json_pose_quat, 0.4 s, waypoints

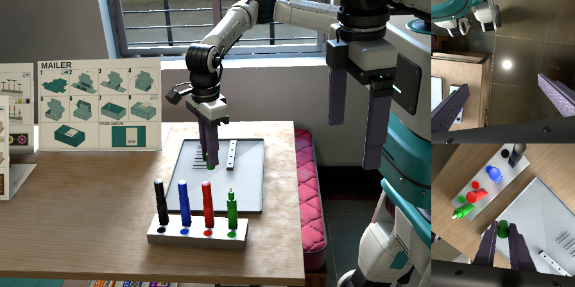R 496 -177 957, 0 -1 -100, 33 -95 1, 20. L 310 207 1200, 0 0 -100, 0 100 0, 128. Base. Camera 599 831 1591, -10 -86 -51, -99 16 -7
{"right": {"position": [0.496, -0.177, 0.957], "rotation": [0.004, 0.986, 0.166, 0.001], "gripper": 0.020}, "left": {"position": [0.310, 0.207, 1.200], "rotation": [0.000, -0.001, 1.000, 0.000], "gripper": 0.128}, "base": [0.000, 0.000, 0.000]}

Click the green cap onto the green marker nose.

{"right": {"position": [0.468, -0.093, 0.972], "rotation": [0.002, 0.986, 0.166, 0.001], "gripper": 0.000}}
